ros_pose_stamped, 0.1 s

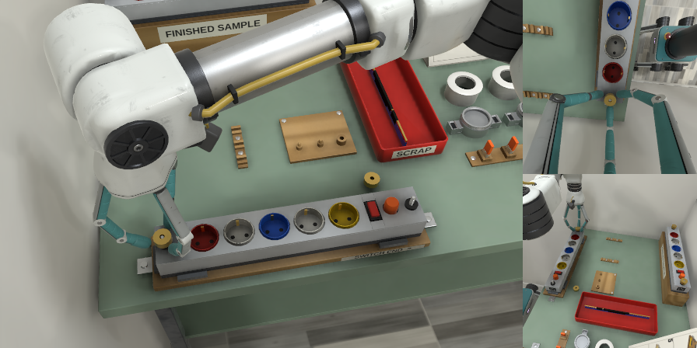R 476 185 72, 0 0 -100, -87 50 0, 30, tips 0 -21 199, 18 11 199, -19 11 199. Camera 125 138 645, 58 -14 -80, -27 -96 -2
pose: {position: {x: 0.4758, y: 0.1850, z: 0.0722}, orientation: {x: 0.500, y: -0.866, z: 0.000, w: 0.001}}
gripper: {position: 0.0299}
thumb: {thumb_x: 0.0000, thumb_y: -0.0213, thumb_z: 0.1993}
index: {index_x: 0.0182, index_y: 0.0109, index_z: 0.1990}
middle: {middle_x: -0.0186, middle_y: 0.0108, middle_z: 0.1994}

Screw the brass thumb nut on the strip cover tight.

pose: {position: {x: 0.4752, y: 0.1857, z: 0.0724}, orientation: {x: 0.737, y: -0.675, z: -0.001, w: 0.001}}
gripper: {position: 0.0302}
thumb: {thumb_x: 0.0000, thumb_y: -0.0215, thumb_z: 0.1993}
index: {index_x: 0.0177, index_y: 0.0105, index_z: 0.1989}
middle: {middle_x: -0.0187, middle_y: 0.0110, middle_z: 0.1994}
